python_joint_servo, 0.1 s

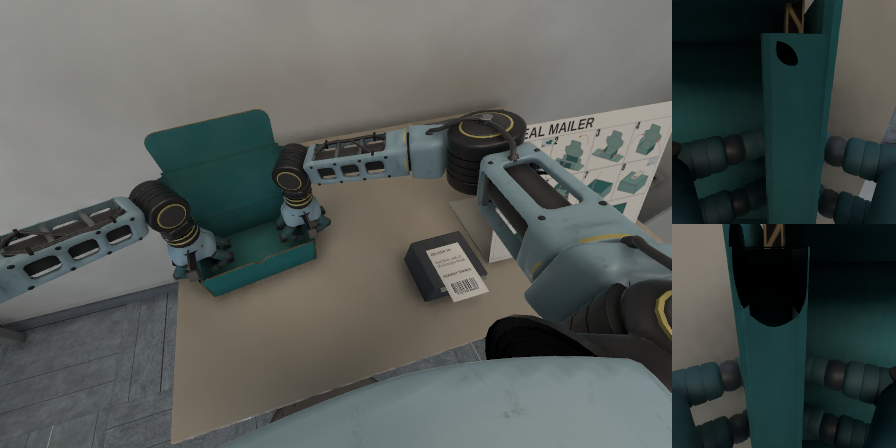R joints 81 23 -103 83 83 -73 -32, 496 -75 6, 1 0 -100, -6 100 0, 5, tips 19 -11 107, 19 10 106, -19 10 106, -19 -11 106. L joints 80 38 -101 94 81 -74 -28, 478 153 6, -1 1 -100, -7 100 1, 4, tips 19 11 107, 19 -10 108, -19 -10 108, -19 11 107. Torso joints 677. Base. Head -20 54. Camera 123 -22 566, 54 -20 -82, -34 -94 0
right.servo_j([1.422, 0.406, -1.797, 1.451, 1.454, -1.268, -0.554])
right.gripper.move(0.005)
right.move_thumb(0.019, -0.011, 0.107)
right.move_index(0.019, 0.010, 0.106)
right.move_middle(-0.019, 0.010, 0.106)
right.move_ring(-0.019, -0.011, 0.106)
left.servo_j([1.400, 0.655, -1.769, 1.633, 1.409, -1.291, -0.489])
left.gripper.move(0.004)
left.move_thumb(0.019, 0.011, 0.107)
left.move_index(0.019, -0.010, 0.108)
left.move_middle(-0.019, -0.010, 0.108)
left.move_ring(-0.019, 0.011, 0.107)
torso.move(0.677)
base.move(0.000, 0.000, 0.000)
head.move(-0.349, 0.951)

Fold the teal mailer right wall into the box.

right.servo_j([1.444, 0.489, -1.826, 1.513, 1.471, -1.251, -0.596])
right.gripper.move(0.000)
right.move_thumb(0.019, -0.009, 0.105)
right.move_index(0.019, 0.006, 0.103)
right.move_middle(-0.019, 0.006, 0.103)
right.move_ring(-0.019, -0.005, 0.104)
left.servo_j([1.392, 0.592, -1.764, 1.633, 1.397, -1.295, -0.420])
left.gripper.move(0.000)
left.move_thumb(0.019, 0.006, 0.104)
left.move_index(0.019, -0.003, 0.103)
left.move_middle(-0.019, -0.003, 0.103)
left.move_ring(-0.019, 0.003, 0.102)
